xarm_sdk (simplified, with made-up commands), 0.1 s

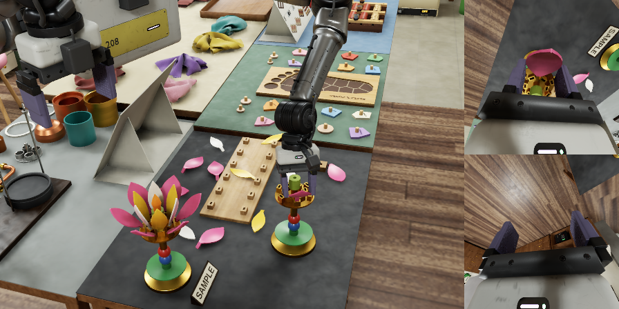R 468 -388 650, 0 0 -100, 0 100 0, 94. L 502 99 223, 23 -21 -95, -69 -72 -1, 52. Base. Camera 1073 -701 975, -58 60 -55, 74 68 -5
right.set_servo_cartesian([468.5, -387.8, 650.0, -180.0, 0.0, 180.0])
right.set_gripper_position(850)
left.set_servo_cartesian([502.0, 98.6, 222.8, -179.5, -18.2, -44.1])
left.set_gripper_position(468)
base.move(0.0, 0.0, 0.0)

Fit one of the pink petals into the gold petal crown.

right.set_servo_cartesian([468.4, -387.8, 649.9, -180.0, 0.0, 180.0])
left.set_servo_cartesian([502.1, 98.8, 216.8, -179.5, -18.2, -44.1])
left.set_gripper_position(411)
base.move(-0.1, -0.2, 0.0)
